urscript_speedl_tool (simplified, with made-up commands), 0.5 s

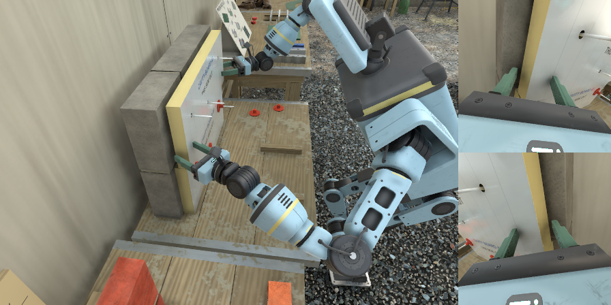R -56 579 1247, -94 1 -34, -34 0 94, 68. L -147 579 684, -78 -1 62, 62 -1 78, 68. Base. Camera 862, -2 65 76, 100 4 0

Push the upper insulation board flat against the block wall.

right: speedl(in_tool([0.002, 0.007, 0.002, -0.03, 0.00, 0.00]), a=5)
right: rq_move(97)
left: speedl(in_tool([0.000, -0.006, 0.002, 0.14, 0.01, -0.01]), a=5)
left: rq_move(98)
set_base([0.000, 0.000, 0.000])
